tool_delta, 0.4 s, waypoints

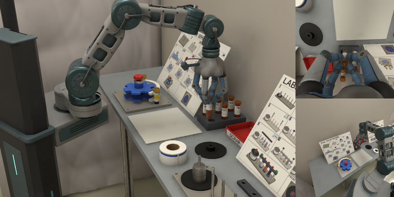R 202 569 1294, 0 100 0, 47 0 88, 18, tips 0 -18 157, 18 0 156, 0 19 157, -19 0 157. Base. Camera 687, -1 40 92, 100 4 0

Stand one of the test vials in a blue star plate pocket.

R629549473500500471485t500508496i487500493m500487493r514500493
